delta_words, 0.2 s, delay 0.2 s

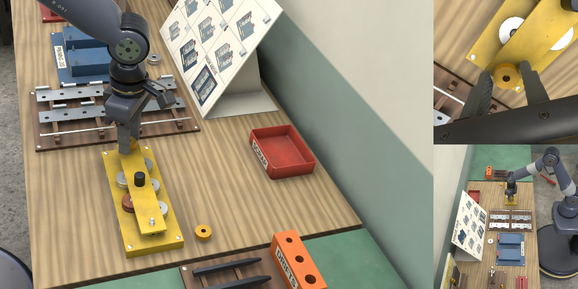R -104 656 784, 0 100 0, -27 0 -96, 37. Base. Camera 719, 6 64 77, 99 -10 0

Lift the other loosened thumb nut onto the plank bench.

R right 0 tipaway 0 close 37 B500500500
